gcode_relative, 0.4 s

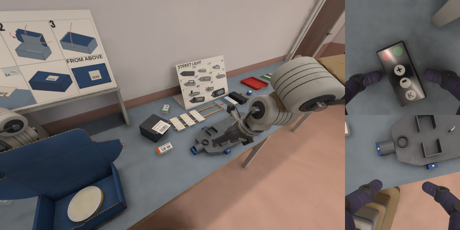R 400 -194 971, 33 9 -94, 25 -97 0, 56, tips 0 -37 146, 0 36 146. L 381 564 805, 2 24 -97, 100 -9 0, 54, tips 0 36 134, 0 -35 134. Base. Head 0 41. Camera 106 1 1369, 75 0 -66, 0 -100 0

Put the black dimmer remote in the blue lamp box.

T2 G91 G1 X-0.4 Y-0.2 Z-1.5 A0.0 B0.0 C0.0 S49.3
T2 M100 (thumb) 0.0 -3.3 -1.6
T2 M100 (index) 0.0 1.9 -0.1
